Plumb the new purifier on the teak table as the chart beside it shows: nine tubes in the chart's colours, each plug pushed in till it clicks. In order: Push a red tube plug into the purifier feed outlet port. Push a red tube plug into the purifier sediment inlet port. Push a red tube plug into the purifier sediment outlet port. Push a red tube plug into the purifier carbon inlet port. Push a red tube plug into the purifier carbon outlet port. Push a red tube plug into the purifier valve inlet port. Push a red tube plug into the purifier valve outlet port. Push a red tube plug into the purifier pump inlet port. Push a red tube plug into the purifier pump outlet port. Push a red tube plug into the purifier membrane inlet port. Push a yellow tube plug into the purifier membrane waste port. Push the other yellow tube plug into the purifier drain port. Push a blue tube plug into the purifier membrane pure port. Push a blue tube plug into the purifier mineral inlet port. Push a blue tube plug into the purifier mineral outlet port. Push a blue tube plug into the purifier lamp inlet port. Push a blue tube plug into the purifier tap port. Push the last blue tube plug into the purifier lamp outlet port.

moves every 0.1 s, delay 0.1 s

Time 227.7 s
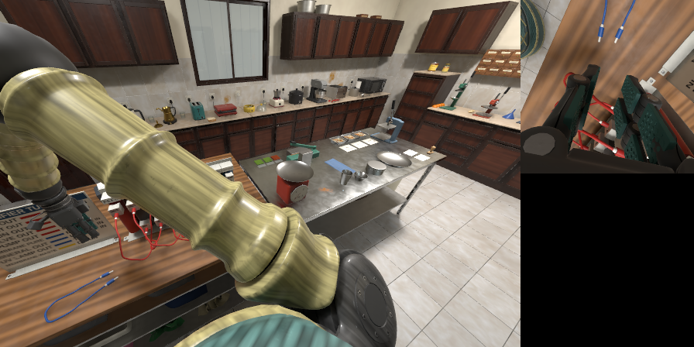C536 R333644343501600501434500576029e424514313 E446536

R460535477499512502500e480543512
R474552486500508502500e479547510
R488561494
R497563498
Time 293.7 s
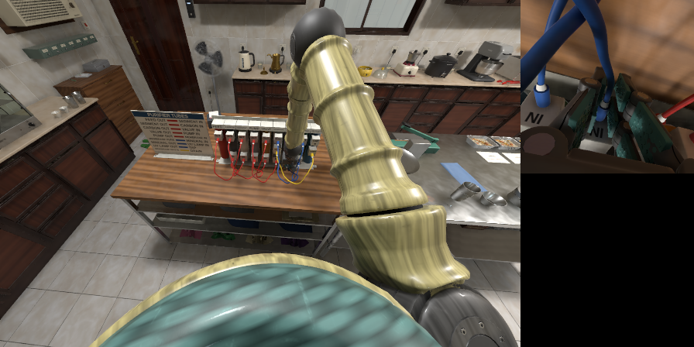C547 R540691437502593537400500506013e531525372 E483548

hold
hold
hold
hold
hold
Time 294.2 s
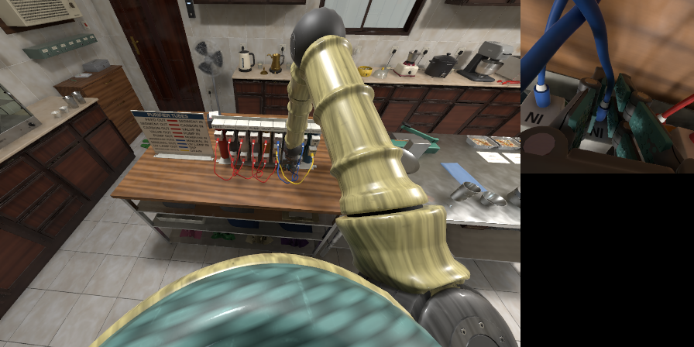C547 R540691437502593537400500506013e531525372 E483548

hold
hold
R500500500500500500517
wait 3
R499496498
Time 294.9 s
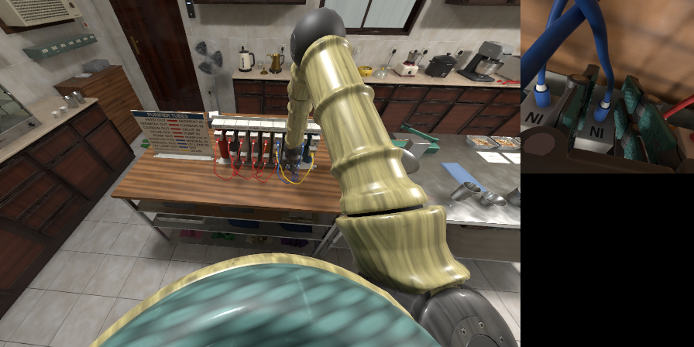C547 R540691437502593537400500506030e531525372 E483548

R499483495
R499468492499500500500
R498454490496500500500
R499444488492500500500
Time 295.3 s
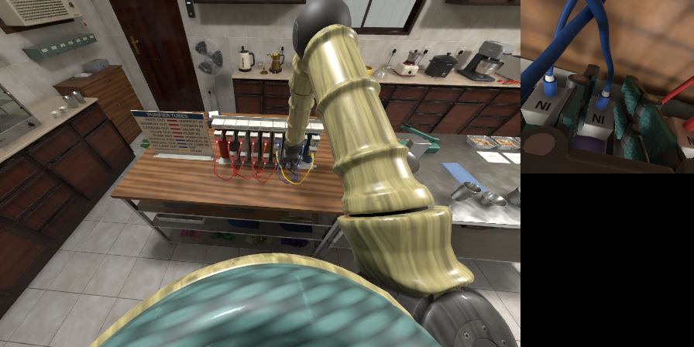C547 R540682435502593536400500506030e535513367 E483548

R499437489488500501500
R499434491486500501500
R499432491486501501500
R498432491486504501500e541467471
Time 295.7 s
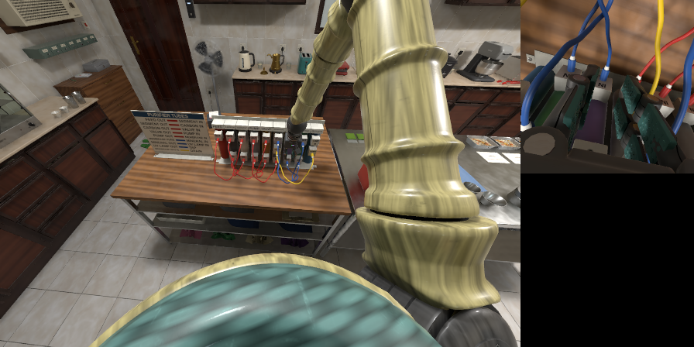C547 R539658431501597522400500506030e550497358 E483548

R498435493488513502500
R499440495492521502500
R499449498495527501500
R499457500497531501500
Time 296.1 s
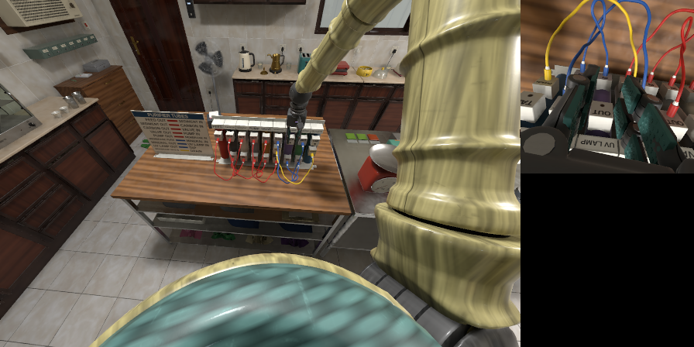C547 R539627428501600506404500529030e558481342 E483548

R499464504499532500500
R502469509499532500500
R503476514499532500500
R505482520500532500500e479504503
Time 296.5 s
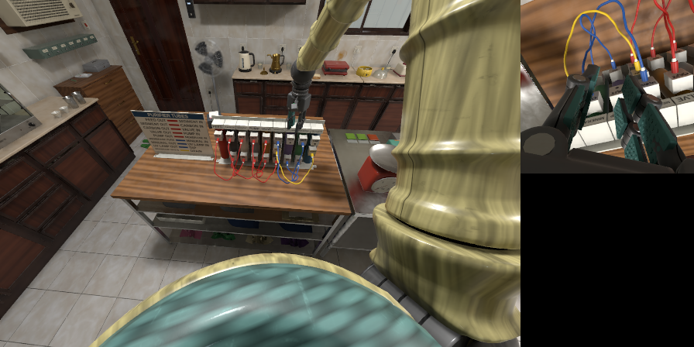C547 R540611431503600503430500571030e548476337 E483548

R506489526500532500500
R508493531500532501500
R508498535500531501500
R509500537500531500500
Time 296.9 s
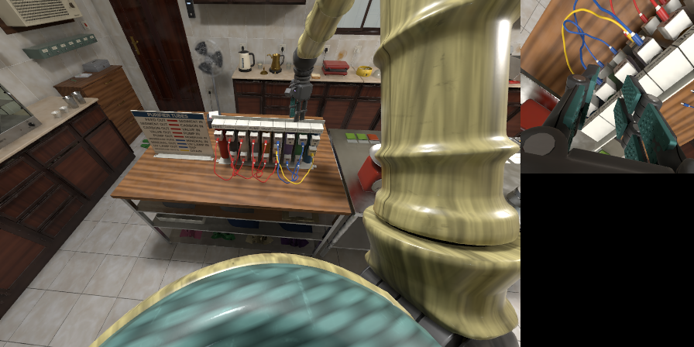C547 R543607443503600501472500596030e540483344 E483548

R509500538500531500500
R509500537501531501500
R509500536501531500500
R510500537501531500500
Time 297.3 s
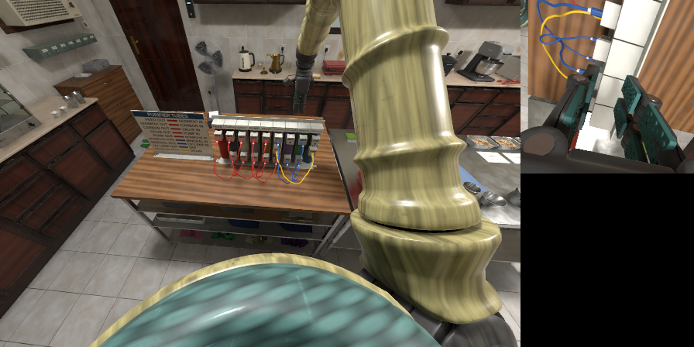C547 R547607459502600499520501598030e534496354 E483548

R509500537501532500500
R509501537501532500500
R509500537502531500500
R510500537502531500500
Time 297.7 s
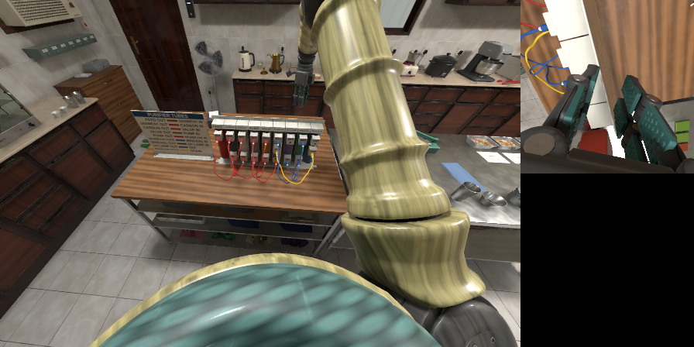C547 R550607476501600498564501577030e533512365 E483548

R509500534502529500500
R508501531501526500500
R507500525501522501500
R506500519502516500500
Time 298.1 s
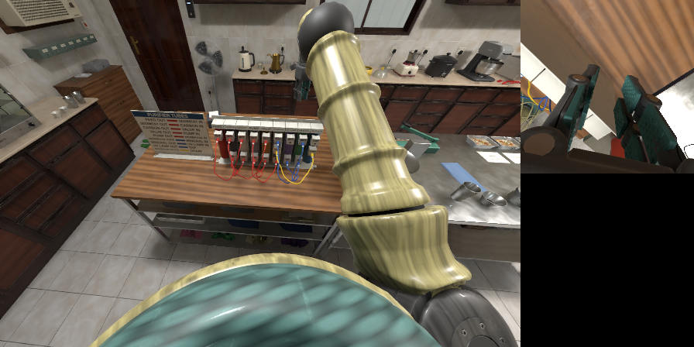C547 R554607491501600499590500543030e538529375 E483548

R503499510502508500500
R500499502501503500500
hold
hold
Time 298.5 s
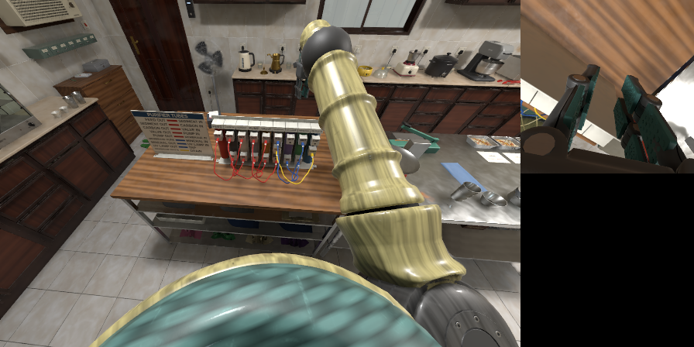C547 R555607495500600500595500532030e539533376 E483548

hold
B505500500
B513500500
B520500500
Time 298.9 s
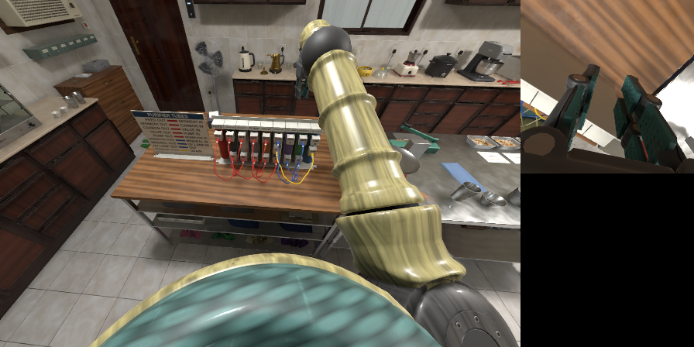C547 R555606495500600501595500532030e538532378 E483548

B527500500
B535500500
B541500500
B547500500
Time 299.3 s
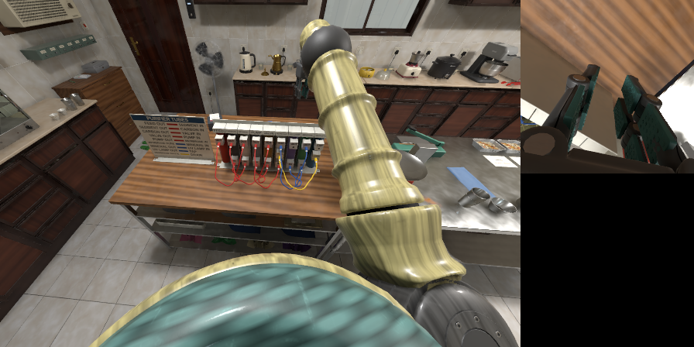C547 R555607495500600500595500533030e538532379 E483548

B551500500
B553500500
B555500500
B556500500
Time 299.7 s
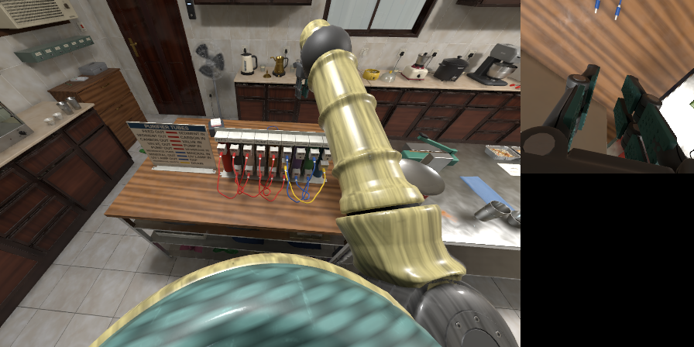C547 R555607495500600500595500533030e538533379 E483548

B556500500
B553500500
B550500500
B545500500
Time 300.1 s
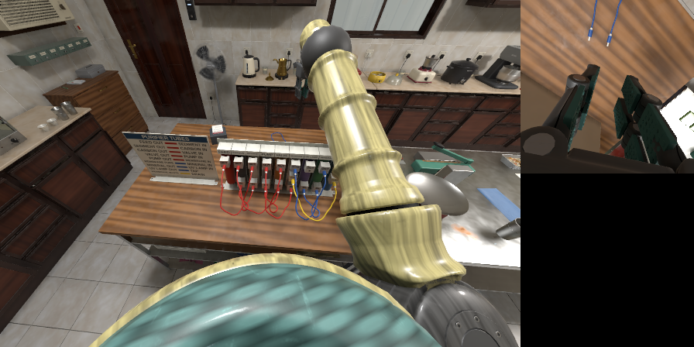C547 R555607495500600500595500533030e538533378 E483548

B540500500
B533500500
B526500500
B519500500
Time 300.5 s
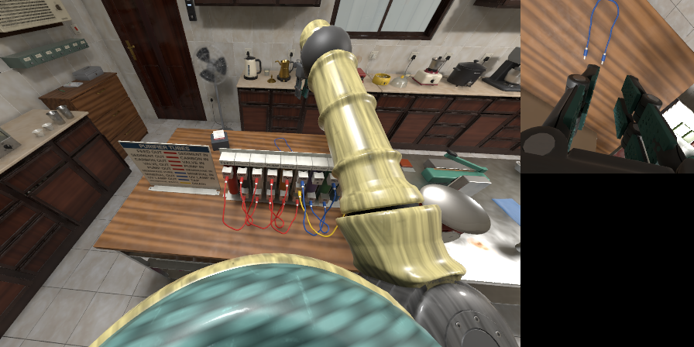C547 R555607495500600500595500533030e539533377 E483548

B510500500
hold
hold
hold
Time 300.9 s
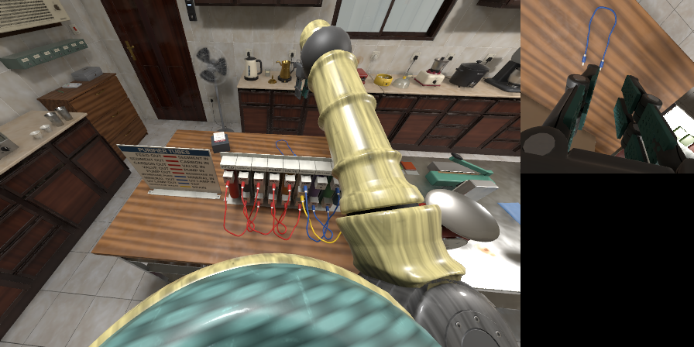C547 R555607495500600500595500533030e539533376 E483548

hold
hold
hold
hold
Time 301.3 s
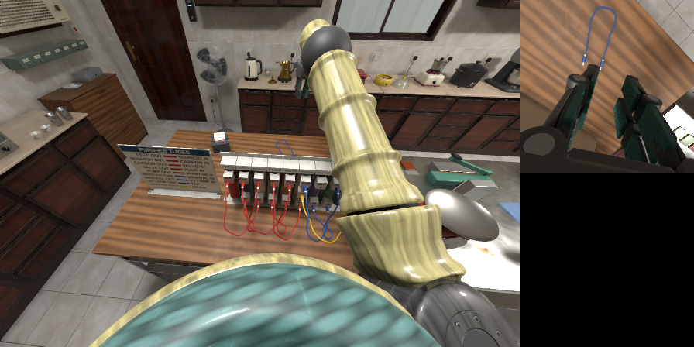C547 R555607495500600500595500533030e539533376 E483548

hold
hold
hold
R500514498
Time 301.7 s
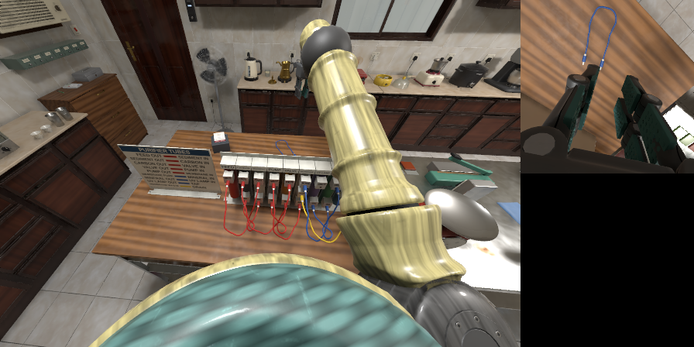C547 R555607495500600500595500533030e539533376 E483548

R501529495
R501545493
R501555491
R502563490
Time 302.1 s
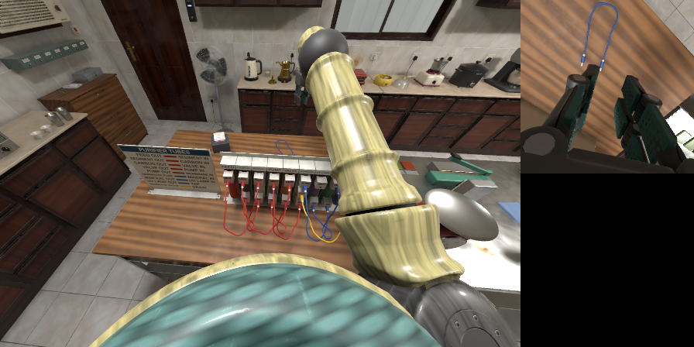C547 R555622493500600500595500533030e537536377 E483548

R502564490
R502564489500499500500
R501563490
R501563490
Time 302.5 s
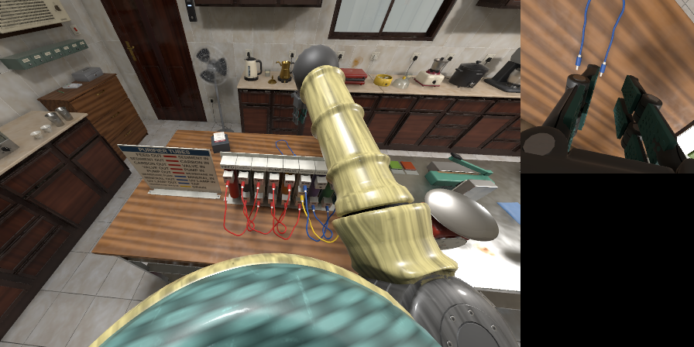C547 R556651488500600500594500533030e536547380 E483548

R502561492
R501556494
R501550496
R500538498
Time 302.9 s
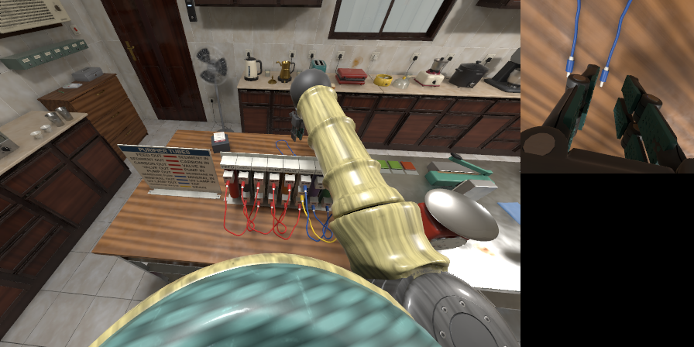C547 R557677485500600499594500533030e536561383 E483548

R499527498
R499514499
hold
hold
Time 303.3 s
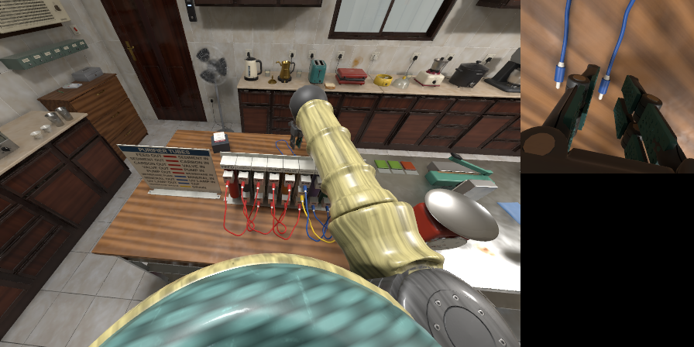C547 R557688485500600500594500533030e537567383 E483548

hold
R499512500500500500496
R500525500
R501532499
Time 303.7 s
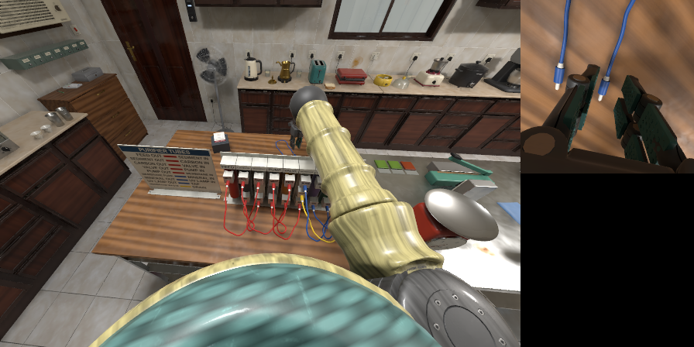C547 R557691485500600500594500533026e538572384 E483548

R501529500
R501525499
R500518499
R499509499
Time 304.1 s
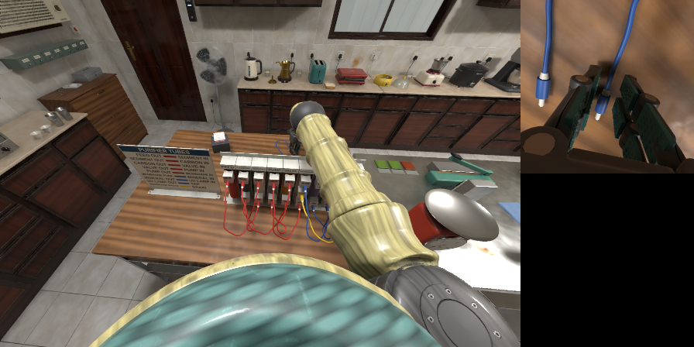C547 R558704485500600500594500533026e540583384 E483548

hold
hold
R500500500500500500474
hold
